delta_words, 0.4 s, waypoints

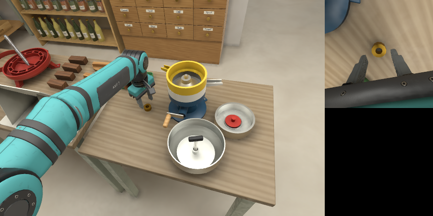R -156 669 582, 0 100 0, -65 0 -76, 50. Camera 721, -9 78 62, 99 12 0

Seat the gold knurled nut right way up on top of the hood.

R right 1 down 37
